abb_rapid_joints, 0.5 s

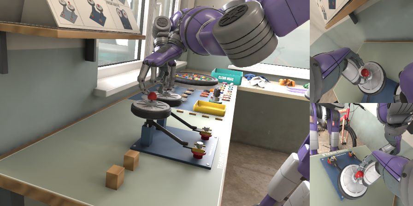R joints 71 23 -77 55 107 -79 -94, 455 -74 174, -4 1 -100, -47 88 3, 18, tips 15 27 124, 25 60 126, 7 61 126, -10 43 56. L joints 52 14 -65 91 9 -112 106, 456 74 187, 0 0 -100, -59 -81 0, 37, tips 15 -21 125, 24 -73 125, 7 -73 125, -10 -40 66. Torso joints 534. Base. Camera 231 756 349, 29 -92 -27, -94 -33 10
T_ROB_R: MoveAbsJ [70.7,22.6,-77.1,55.0,107.4,-78.6,-94.3], vmax, fine, tool0;
T_ROB_R: g_MoveTo 18.3;
T_ROB_R: Set_thumb [14.7,27.3,124.4];
T_ROB_R: Set_index [24.7,60.3,125.6];
T_ROB_R: Set_middle [6.6,60.9,125.9];
T_ROB_R: Set_ring [-10.0,43.0,55.7];
T_ROB_L: MoveAbsJ [52.1,14.2,-64.6,90.5,9.2,-112.3,106.5], vmax, fine, tool0;
T_ROB_L: g_MoveTo 37.2;
T_ROB_L: Set_thumb [14.9,-20.5,124.6];
T_ROB_L: Set_index [23.8,-72.6,125.4];
T_ROB_L: Set_middle [6.6,-72.9,125.1];
T_ROB_L: Set_ring [-9.9,-40.0,65.7];
Set_torso [534.1];
Set_base [0.0,0.0,0.0];

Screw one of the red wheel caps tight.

T_ROB_R: MoveAbsJ [70.5,24.2,-77.3,58.5,106.0,-76.5,-93.0], vmax, fine, tool0;
T_ROB_R: g_MoveTo 3.3;
T_ROB_R: Set_thumb [18.5,56.4,114.6];
T_ROB_R: Set_index [20.7,45.3,119.6];
T_ROB_R: Set_middle [5.6,46.4,118.3];
T_ROB_R: Set_ring [-10.0,43.1,55.7];
T_ROB_L: MoveAbsJ [51.1,13.7,-65.0,88.0,8.3,-110.0,107.0], vmax, fine, tool0;
T_ROB_L: g_MoveTo 19.4;
T_ROB_L: Set_thumb [15.0,-29.9,124.7];
T_ROB_L: Set_index [23.8,-63.0,125.4];
T_ROB_L: Set_middle [6.5,-63.3,125.1];
T_ROB_L: Set_ring [-9.9,-40.2,65.3];
